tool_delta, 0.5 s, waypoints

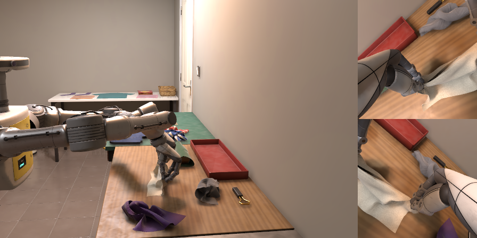R -49 497 1220, -23 97 -4, 96 23 17, 0, tips 17 44 134, 24 52 135, 7 55 135, -11 52 131. L -72 498 1406, -23 97 -2, -97 -24 -8, 0, tips 18 -46 134, 24 -57 136, 7 -54 136, -12 -51 131. Base. Camera 571, 0 21 98, 100 -1 0

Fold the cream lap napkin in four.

R498542521509501501500t504531485i497485492m498489495r500500500 L499458520491500500500t504470485i497520491m498511494r500500500 B500500500
